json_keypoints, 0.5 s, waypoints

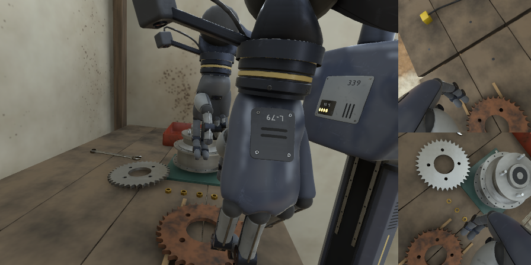R 507 53 134, 13 63 -77, -15 -75 -64, 61, tips 15 9 124, 23 84 125, 6 85 125, -10 40 66, -21 39 59. L 533 203 112, -16 -60 -78, -23 -75 62, 60, tips 15 -10 125, 24 -84 125, 6 -85 125, -10 -40 66, -21 -39 60. Base. Camera 638 392 246, -32 -92 -23, -95 31 8
{"right": {"points": [491.9, -22.0, 226.1, 513.4, 83.8, 159.9, 500.9, 23.1, 108.1], "thumb": [15.1, 8.7, 124.3], "index": [23.4, 84.3, 125.3], "middle": [6.3, 84.5, 124.9], "ring": [-9.6, 39.9, 65.6], "little": [-21.2, 38.7, 59.3]}, "left": {"points": [551.8, 275.4, 206.5, 523.7, 173.4, 137.2, 542.4, 233.4, 87.6], "thumb": [15.2, -9.6, 124.6], "index": [23.7, -84.4, 125.5], "middle": [6.2, -84.7, 125.2], "ring": [-9.9, -40.2, 66.4], "little": [-21.2, -39.4, 60.1]}, "base": [0.0, 0.0, 0.000]}

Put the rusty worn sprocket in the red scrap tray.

{"right": {"points": [494.3, -15.8, 202.7, 515.8, 89.8, 136.5, 503.4, 29.2, 84.8], "thumb": [15.0, 8.5, 124.3], "index": [23.6, 83.6, 125.8], "ring": [-9.6, 40.0, 65.5], "little": [-20.8, 38.7, 60.0]}, "left": {"points": [554.4, 275.0, 203.5, 532.0, 169.3, 137.7, 544.8, 229.4, 85.8], "thumb": [15.3, -9.3, 124.6], "index": [23.7, -84.8, 125.5], "middle": [6.2, -84.3, 124.9], "ring": [-9.9, -40.2, 66.5], "little": [-21.4, -39.4, 59.7]}}
